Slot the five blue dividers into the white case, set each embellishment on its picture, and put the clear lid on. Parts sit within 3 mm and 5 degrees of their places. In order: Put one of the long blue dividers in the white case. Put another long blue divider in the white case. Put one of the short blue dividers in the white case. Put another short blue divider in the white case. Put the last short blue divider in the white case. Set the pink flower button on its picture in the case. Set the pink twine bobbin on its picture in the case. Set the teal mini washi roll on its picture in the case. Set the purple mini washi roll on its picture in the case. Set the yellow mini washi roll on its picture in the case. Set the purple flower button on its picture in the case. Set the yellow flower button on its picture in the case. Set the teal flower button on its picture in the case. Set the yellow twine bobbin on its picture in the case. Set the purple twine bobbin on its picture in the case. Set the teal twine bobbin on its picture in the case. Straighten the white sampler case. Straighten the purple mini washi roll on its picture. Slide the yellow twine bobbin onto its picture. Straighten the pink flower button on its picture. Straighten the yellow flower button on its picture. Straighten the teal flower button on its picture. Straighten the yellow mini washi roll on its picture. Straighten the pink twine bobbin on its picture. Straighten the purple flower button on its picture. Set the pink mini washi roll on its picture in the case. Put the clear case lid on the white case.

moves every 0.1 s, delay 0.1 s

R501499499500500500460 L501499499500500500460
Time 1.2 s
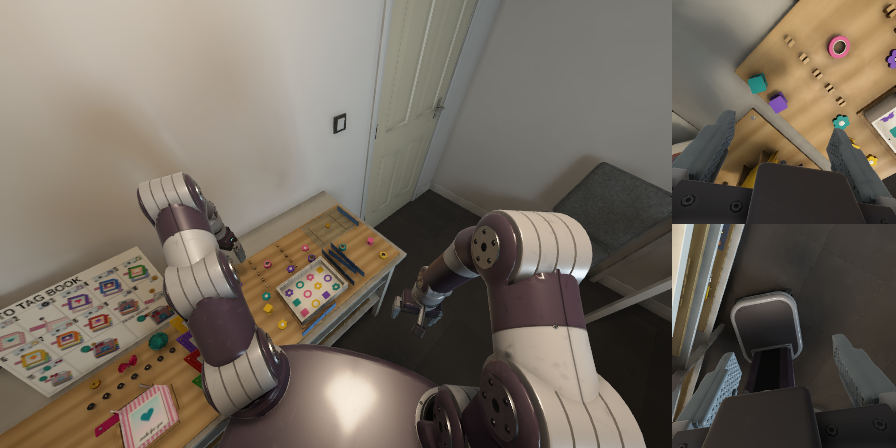C548 R555679312500600500598500479094e553556288 L399679367500600499598499479094e424571326

R503499502500500500460 L504500499500499500460
R508499506501500500460 L510501500501498500460
R516498515501500501466 L520504502501495501468
R525497525 L532507503501491501500
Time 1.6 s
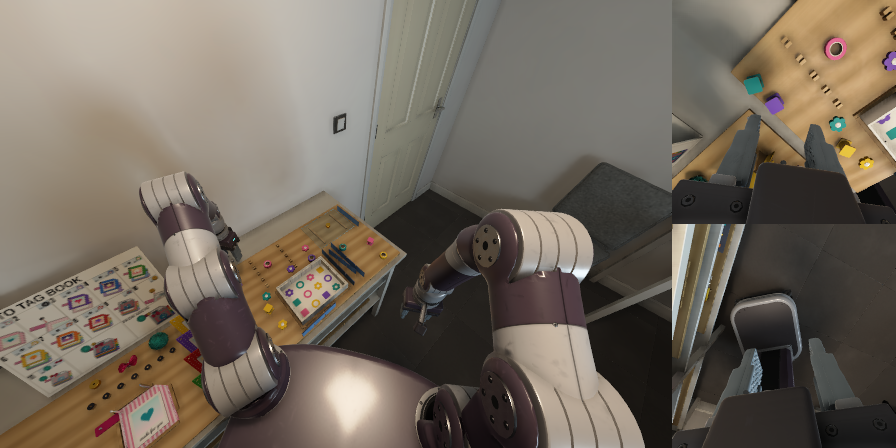C548 R558678315500600500598500479020e556556290 L403680367500600500599500483024e426571327

R533497533500500500500 L543510505501489500500
R538497537 L550512506500488499500
R537496536 L551512506500487499500
R534495534 L552513505500486499500
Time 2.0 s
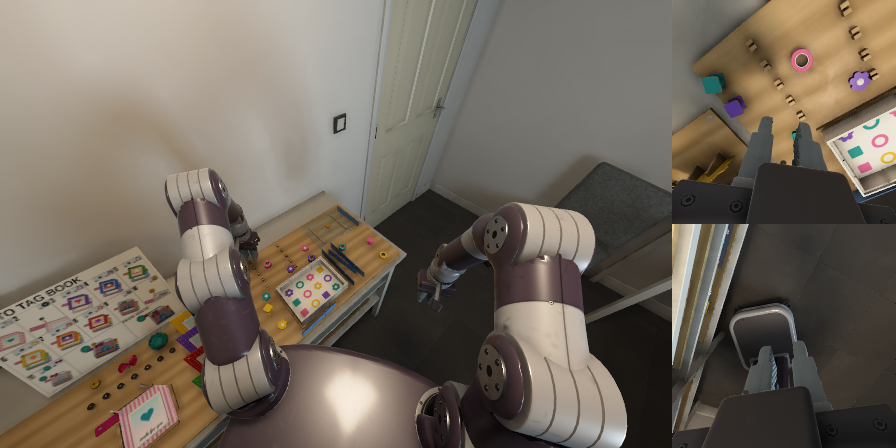C548 R572677330499600500598501479020e563560295 L422686370500600500600500500024e436571331

R527496527 L552513505500486499500
R519497518 L552513506501486499500
R510498509 L552513506501486499500
L553513506500486499500
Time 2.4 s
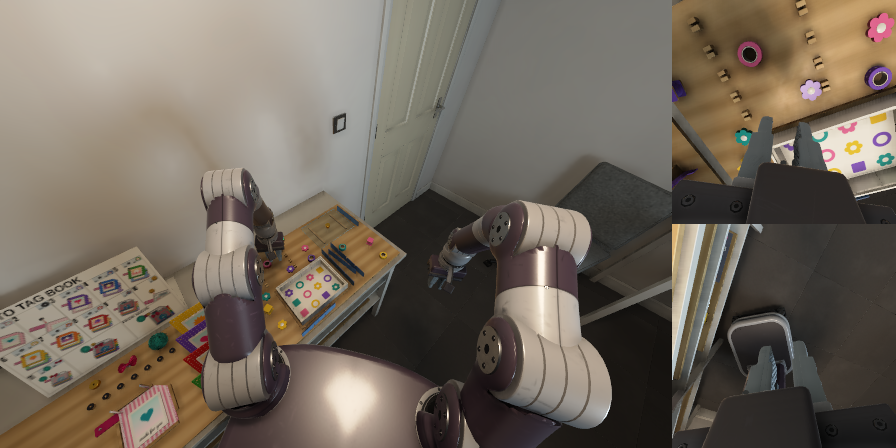C548 R580676339499600500598501479020e567563299 L444692373500600500598500521024e449575336

L552512506500487499500
L552513506500487499500
L551513506501487499500
L552513506501486499500
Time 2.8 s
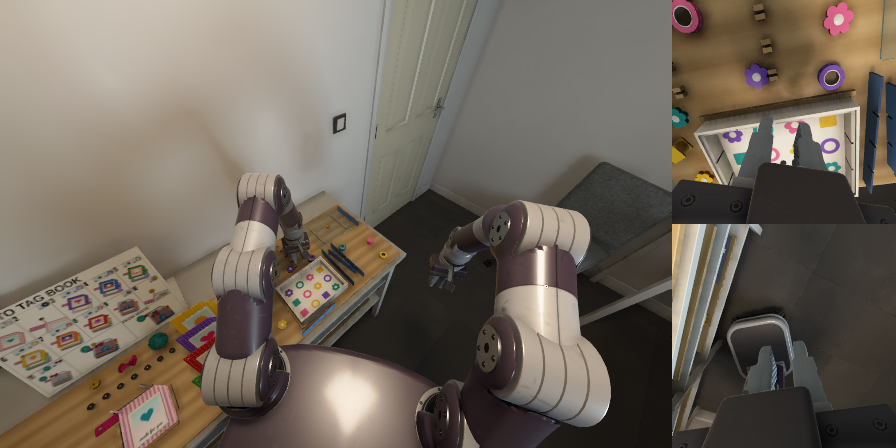C548 R580676339500600500598500479020e567563299 L465697376499600500592501539024e463580339

L552513507500486499500
L553513507500486499500
L549512506501487499500
L545511505501488499500
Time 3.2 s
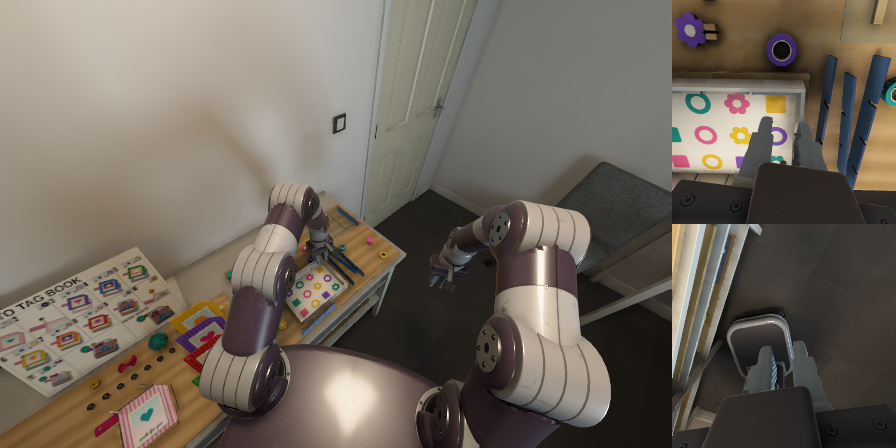C548 R580676339500600500598500479020e567563299 L487703379499600500582501557024e477588340

L534508505501491499500
L523505503500494499500
L512502502
hold
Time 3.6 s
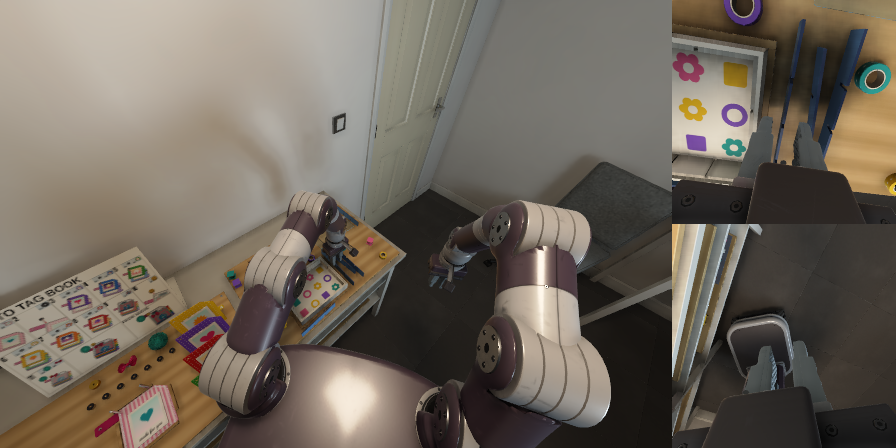C548 R580676339500600500598500479020e567563299 L497706380499600500576501565024e482593340

hold
L499499499
hold
hold
L499498498
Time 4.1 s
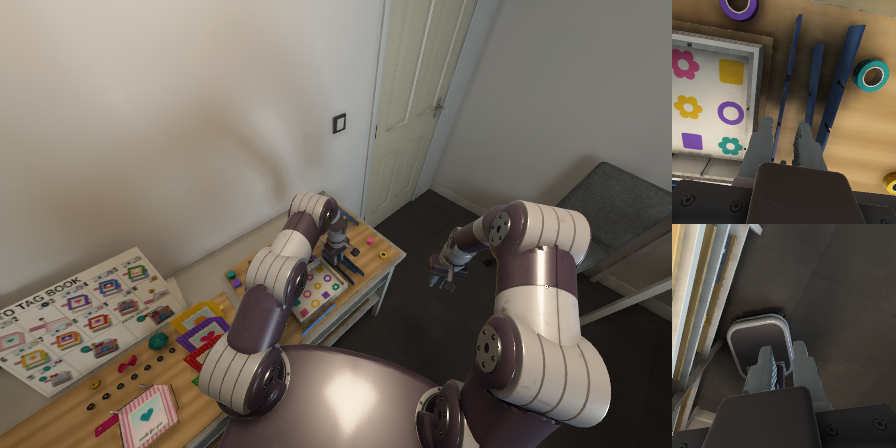C548 R580676339500600500598500479020e567563299 L497706380500600500576500565024e483593340

R499499498
hold
hold
L499501499
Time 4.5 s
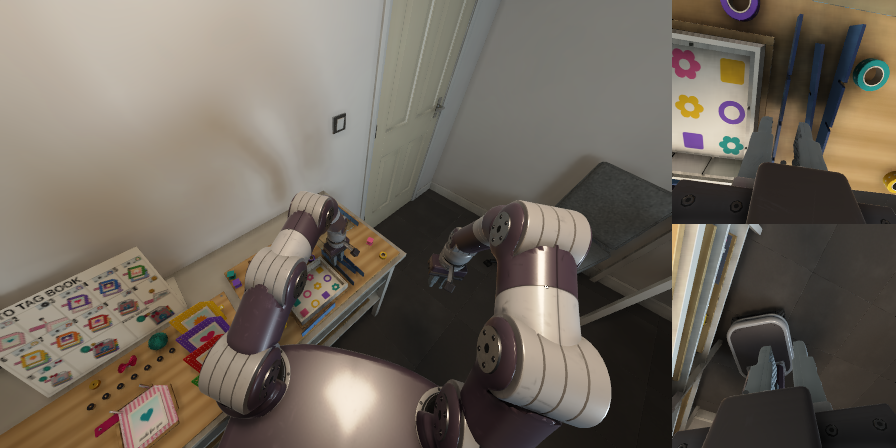C548 R580676339500600500598500479020e567563299 L497706380500600500576500565024e483593340

L500507497500499500500
L500514495
L500518495
L500518497
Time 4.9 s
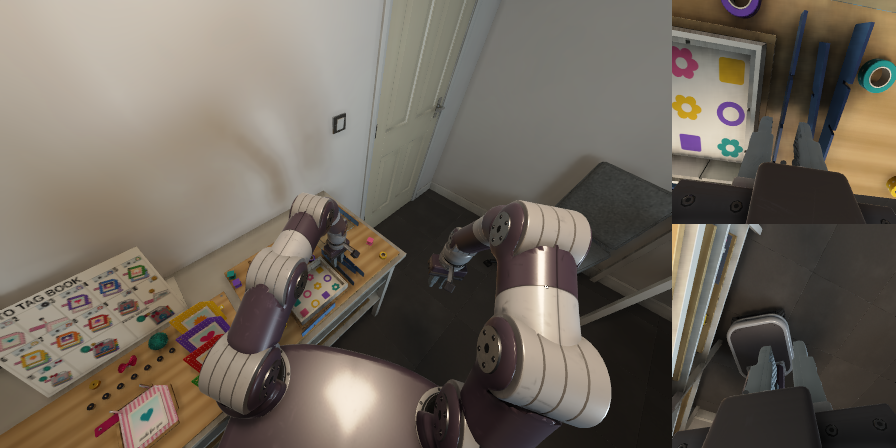C548 R580676339500600500598500479020e567563299 L497710379500600499576501565024e484597341

L500512499
L499505499
hold
hold
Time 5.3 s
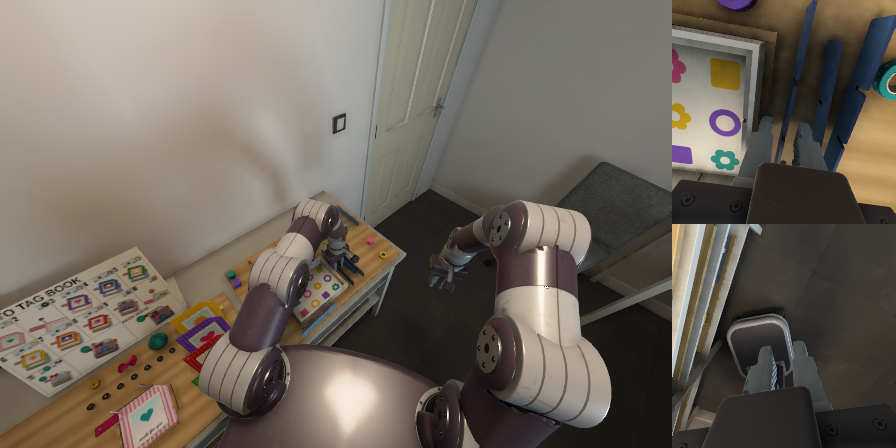C548 R580676339500600500598500479020e567563299 L497715379500600500576500565024e484600341

L500499499501500500476
hold
hold
hold
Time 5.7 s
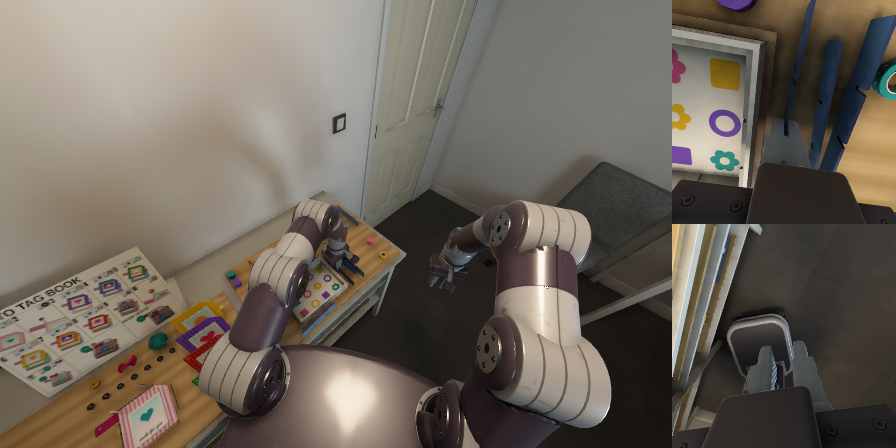C548 R580676339500600500598500479020e567563299 L497715379500600500576500565002e484599341

hold
hold
L499493499
L499485499
L499473499
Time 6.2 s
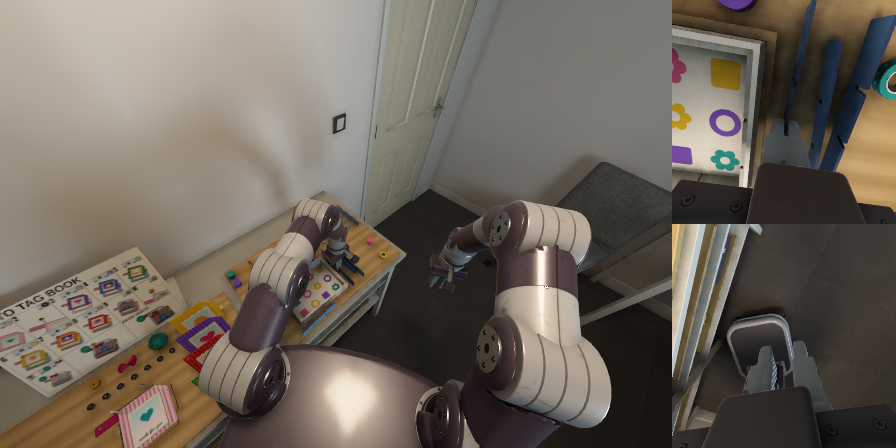C548 R580676339500600500598500479020e567563299 L497713379500600501576500565002e484597340

L499465499500502500500
L498469498499509500500
L495480496499516500500
L492488494500519500500
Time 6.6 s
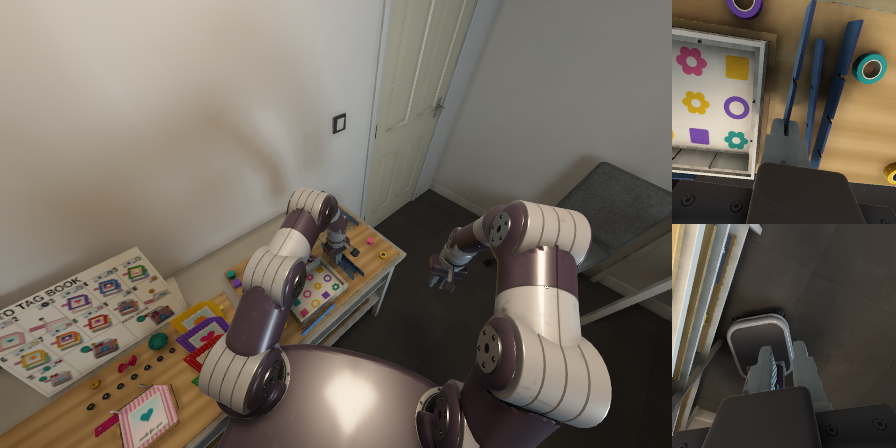C548 R580676339500600500598500479020e567563299 L497702379500600500579500561002e483589339

L489493491500519501500
L487497490500519501500
L486499490500519500500
L486501490500519500500
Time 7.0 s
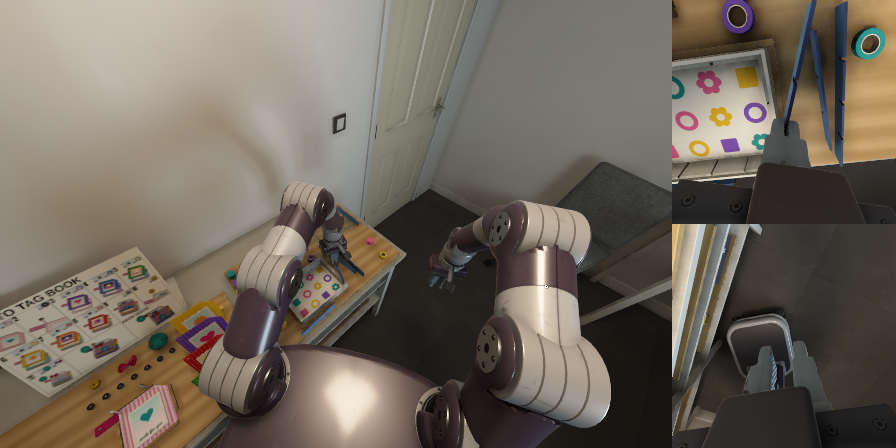C548 R580676339500600500598500479020e567563299 L492699375500600500594500533002e480583337

L486501490500518501500
L487501490500518501500
L487501490500519500500
L486502489499519500500
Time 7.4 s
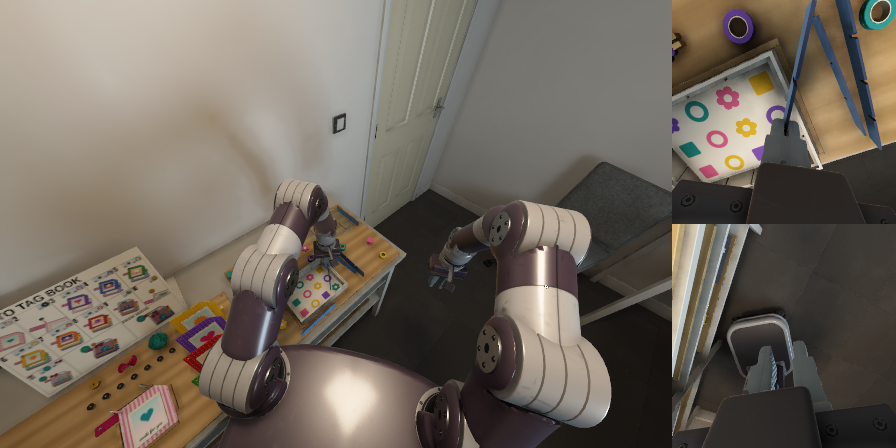C548 R580676339500600500598500479020e567563299 L487699371500600500600500507002e477581337

L486501490500519501500
L487500490500519501500
L487501489500519500500
L487501490500518500500
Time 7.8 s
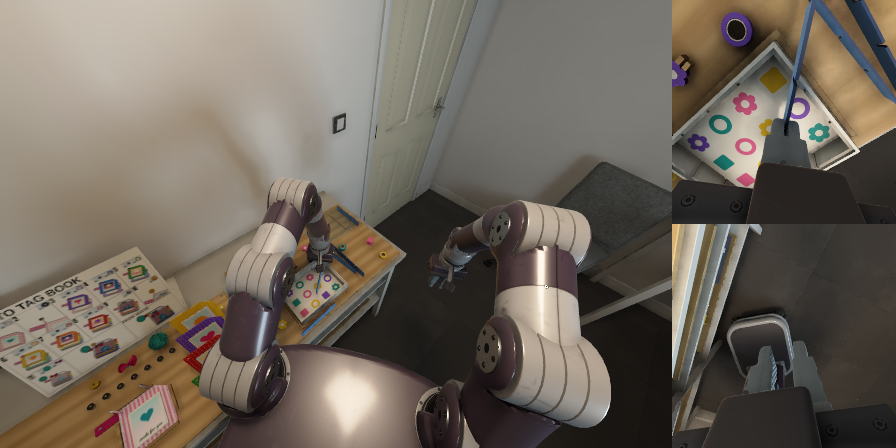C548 R580676339500600500598500479020e567563299 L481700367500600500598500479002e474580336

L486501490500519500500
L486501490500519501500
L487501490500518501500
L487501490500519501500
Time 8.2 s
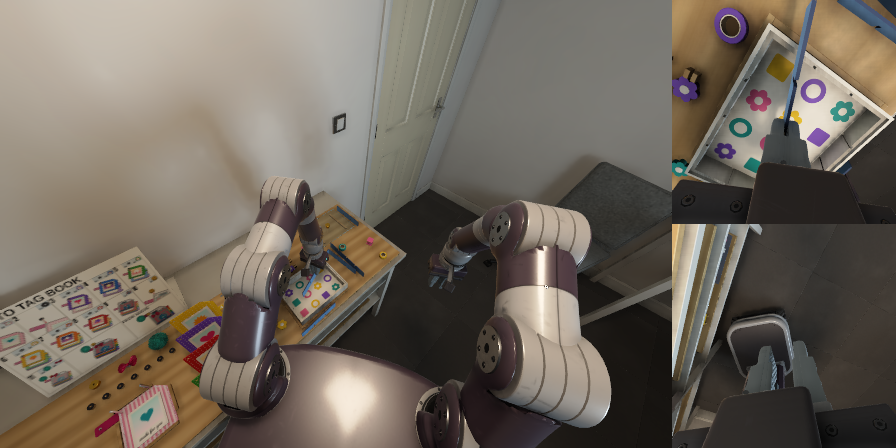C548 R580676339500600500598500479020e567563299 L476701363500600500588500453002e471579336

L486501490500519500500
L487501490500517500500
L489500491500515500500
L491500493500511500500
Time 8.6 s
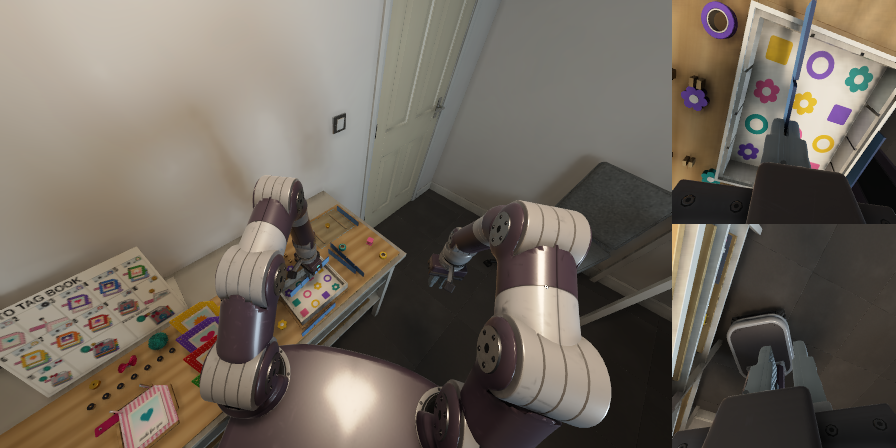C548 R580676339500600500598500479020e567563299 L471702360500600500573500432002e467578336

L493500494500506501500
L496500496
hold
hold
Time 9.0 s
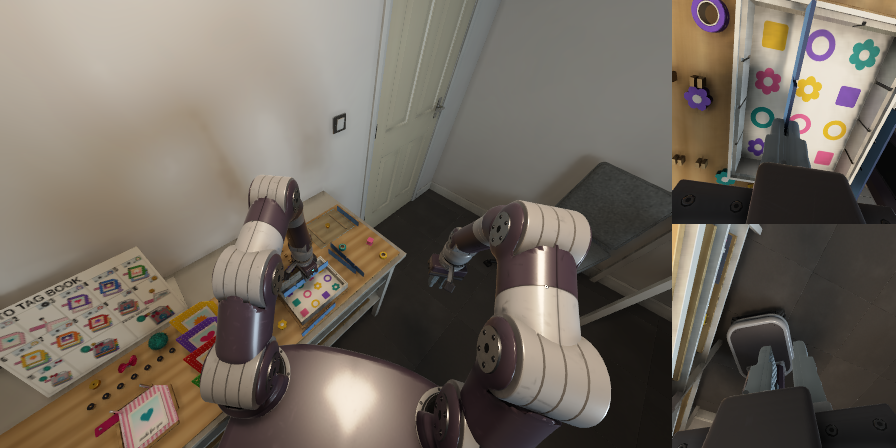C548 R580676339500600500598500479020e567563299 L468702358499600500567501426002e466578336

L501504499500501499500
L501509499
L500509499
L500505500
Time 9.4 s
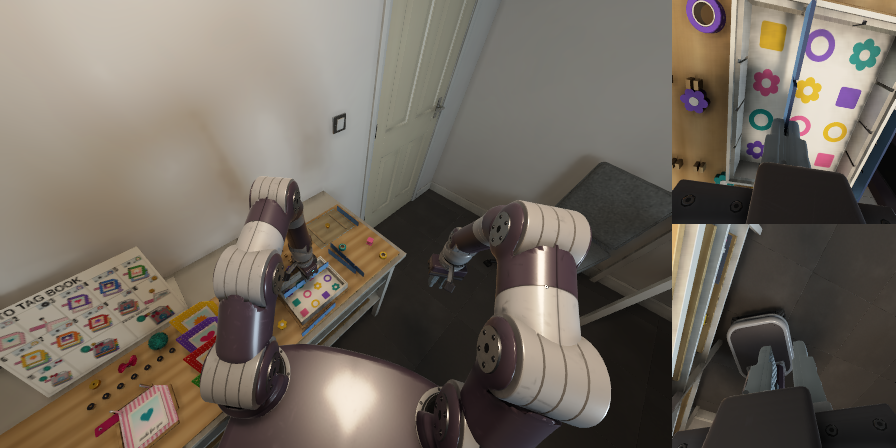C548 R580676339500600500598500479020e567563299 L469705358500600500566500425002e466581337

R500499499 L499502501
L498501502
L497501502
L497500502501500500500
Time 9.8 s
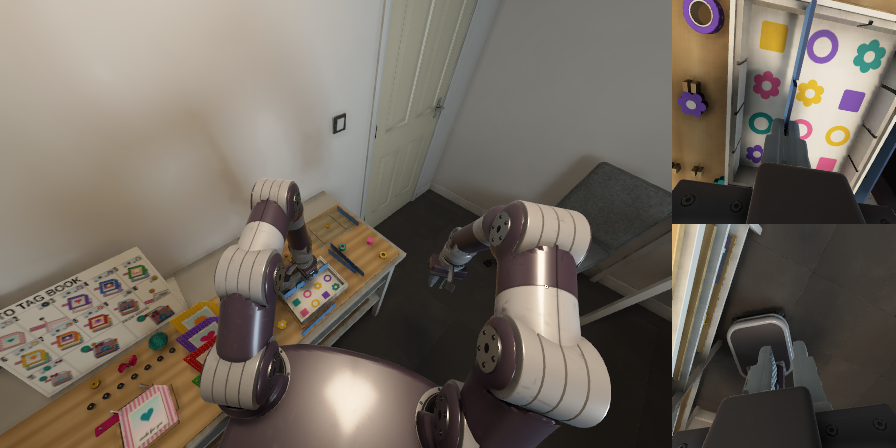C548 R580676339500600500598500479020e567563299 L468706359500600500567500425002e466582338

L498499502
L499500502
L500500501
L501501500
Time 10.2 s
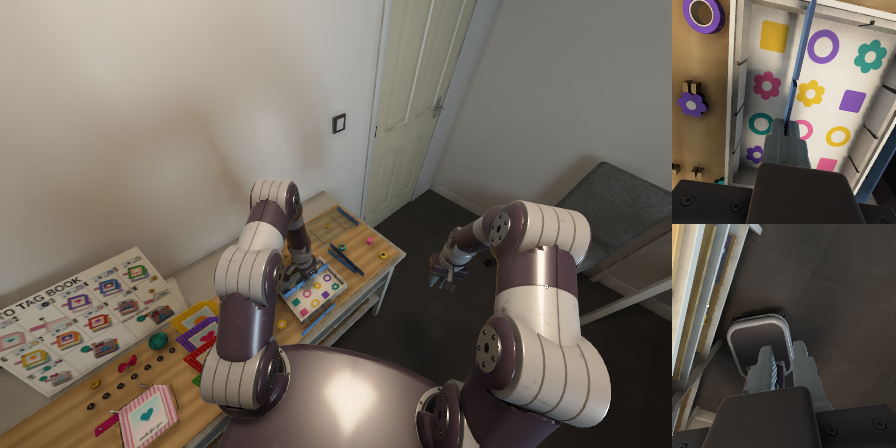C548 R580676339500600500598500479020e567563300 L468706359500600500567499425002e465582338

L500501498
hold
L500500498
L500501499
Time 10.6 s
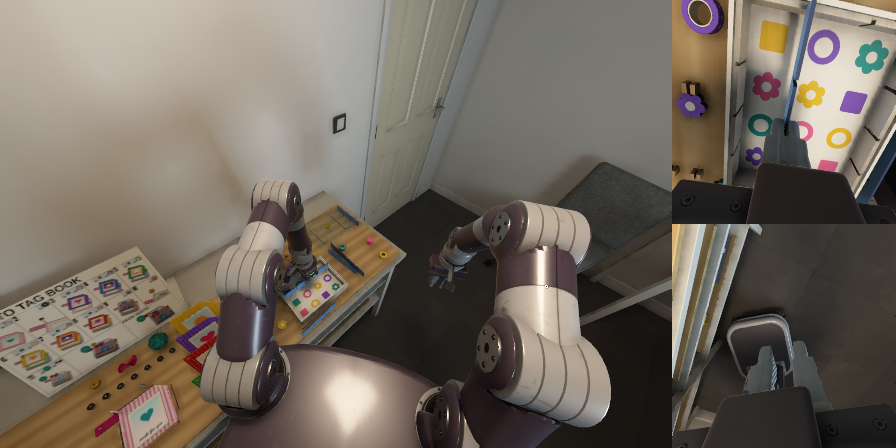C548 R580676339500600500598500479020e567563299 L468707358500600500567500425002e466582338

L500501499
L500500499
hold
hold
L500504499
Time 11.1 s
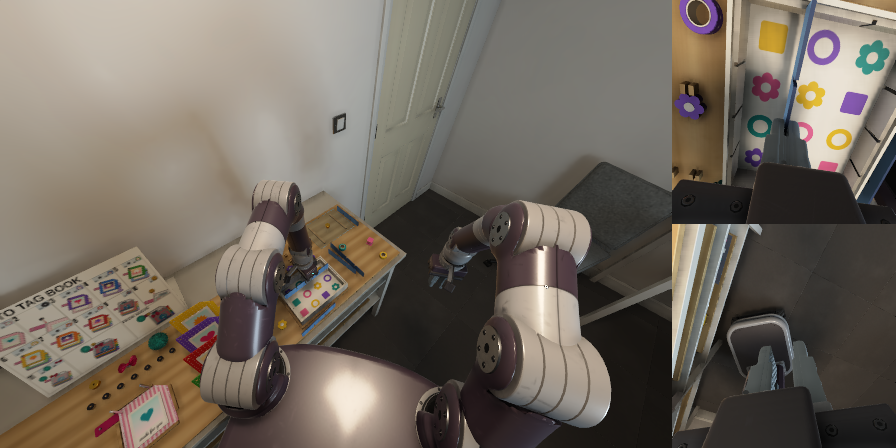C548 R580676339500600500598500479020e567563299 L469707358500600500567500425002e466583338

L500508499
L500511499
L500512500
L500510500
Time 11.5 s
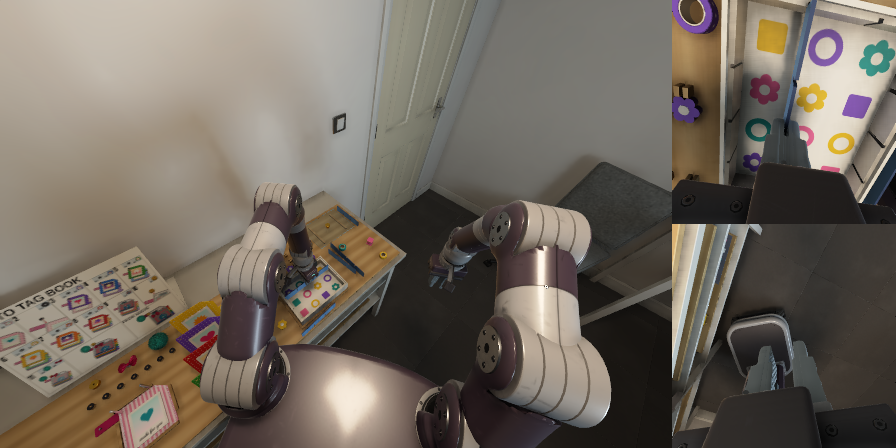C548 R580676339500600500598500479020e567563299 L469711358500600500567500425002e466587340

L499507499
hold
hold
hold
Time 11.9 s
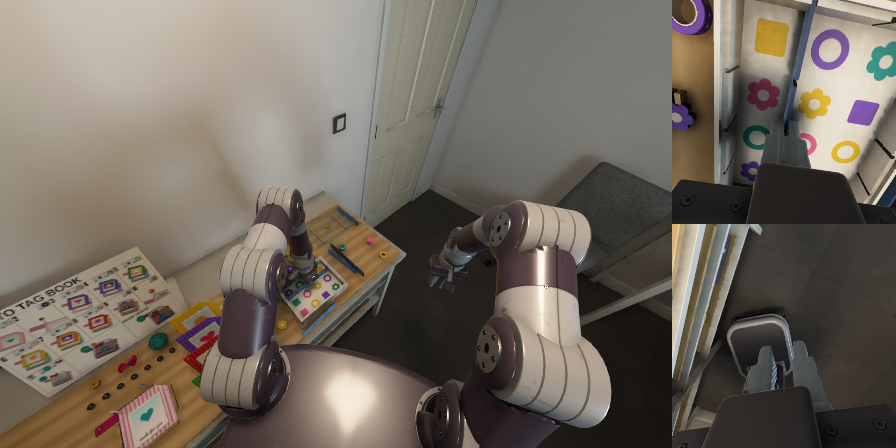C548 R580676339500600500598500479020e567563299 L468714359500600501567500425002e466588340

hold
L500501499500500500512
hold
hold
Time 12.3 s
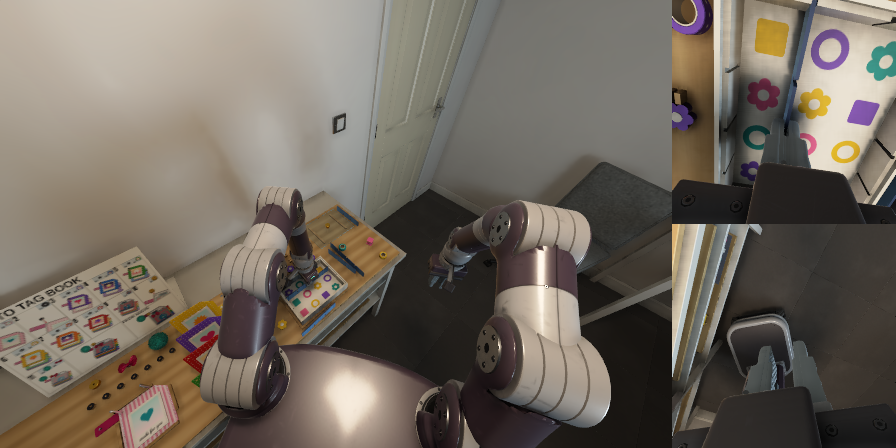C548 R580676339500600500598500479020e567563299 L469714359500600500567500425014e466589340

hold
L500492499
L500482498
L500475499500503500495
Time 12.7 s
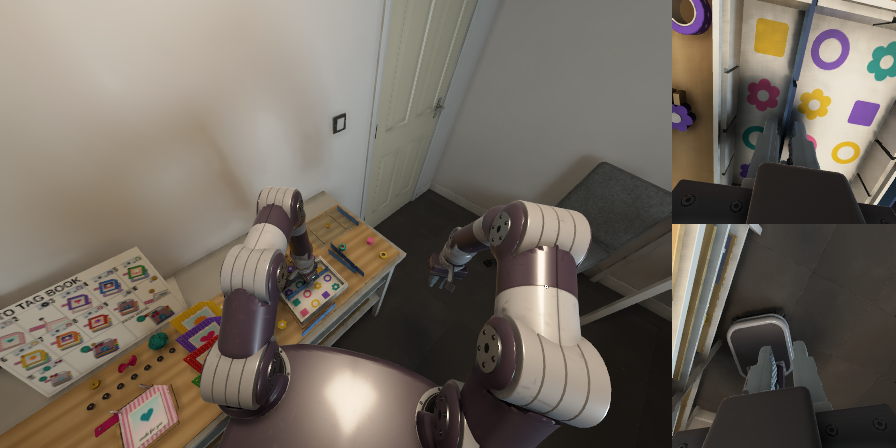C548 R580676339500600500598500479020e567563299 L469713358500600500567500425014e466588340

L502473501500508500500
L506476505500513500500
L512485508499517500500
L516493512500520500500
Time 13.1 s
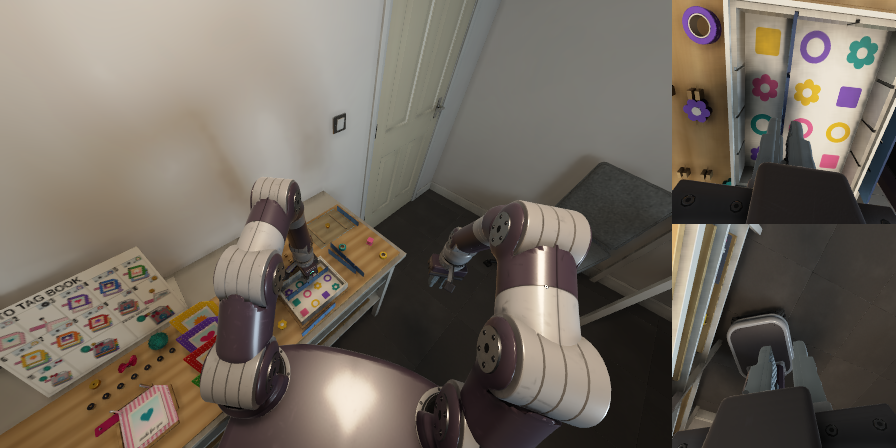C548 R580676339500600500598500479020e567563299 L470702360500600501556500417008e468579336

L518499513500520500500
L519501514500520500500
L519501513500520500500
L518501512500519500500
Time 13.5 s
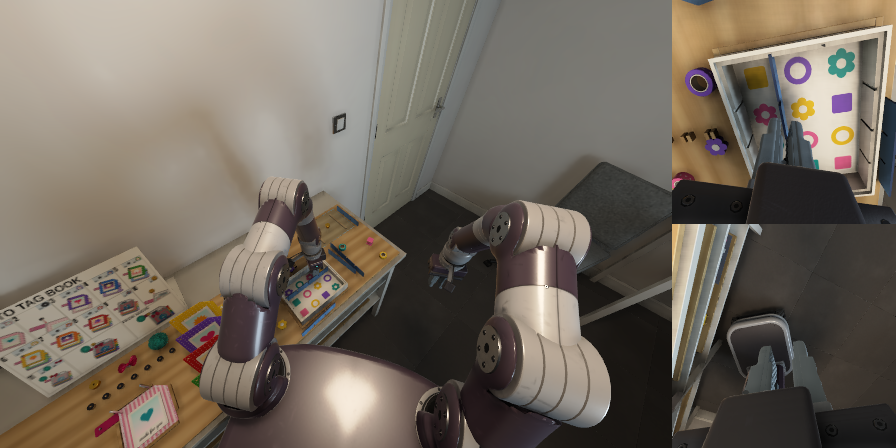C548 R580676339500600500598500479020e567563299 L478702366500600500529500404008e473581337

L518501512500519500500
L518502513501520500500
L518502513501520500500
L518501513500519500500
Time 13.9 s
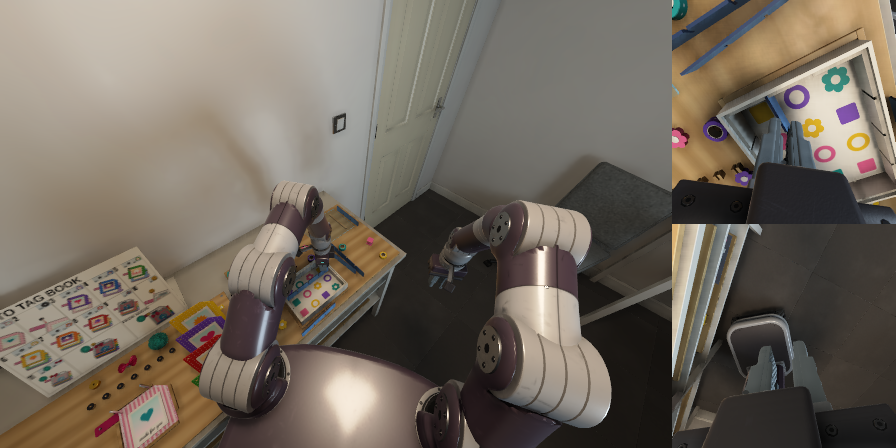C548 R580676339500600500598500479020e567563299 L485703371500600500501500400008e477585338

L518501514500520500500
L518501513501520499500
L518501513501520499500
L518501513501519500500
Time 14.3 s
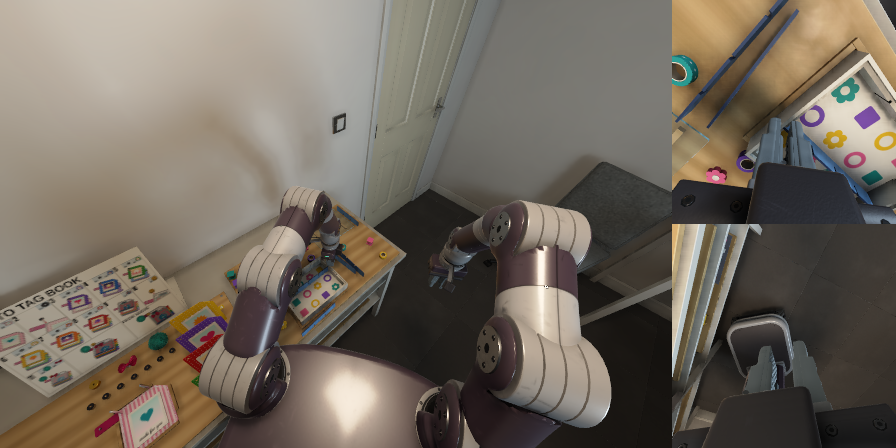C548 R580676339500600500598500479020e567563299 L493704377500600500472500404008e481590339

L518501513500519500500
L518502513500519500500
L518501513501519500500
L517501512501519500500
